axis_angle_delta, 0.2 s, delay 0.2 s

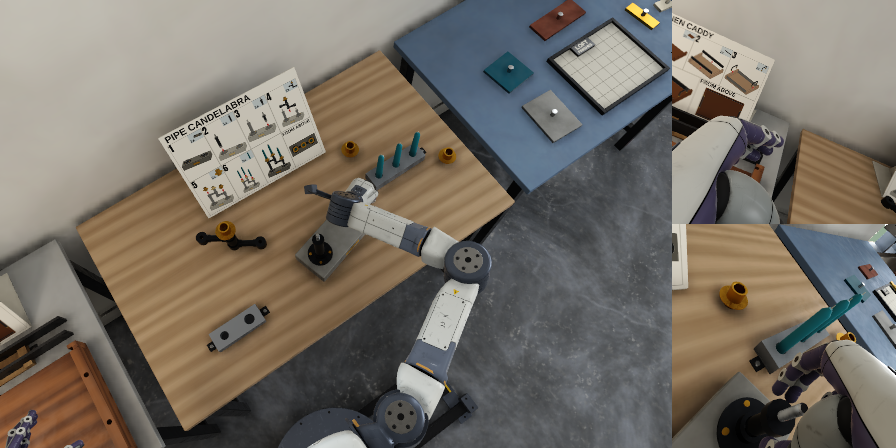R 571 -503 122, 0 0 -100, 44 -90 0, 38, tips 14 20 125, 24 72 125, 7 73 125, -10 42 58, -22 41 53. L 459 342 349, 39 -76 -52, -89 -45 0, 96, tips 15 12 123, 21 -106 124, 4 -106 125, -13 -107 122, -28 -104 102. Base. Camera 137 -144 1435, 30 -20 -93, -59 -81 -2

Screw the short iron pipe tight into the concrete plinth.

right position: -0.1 0.1 0.0; rotation: 0.00 0.00 1.00 47.5; gripper: 3.7; thumb: 0.1 0.1 0.0; index: 0.0 0.1 0.0; middle: 0.0 -0.1 0.0; ring: 0.0 -0.1 0.5; little: 0.0 -0.1 0.5
left position: 0.0 0.0 0.0
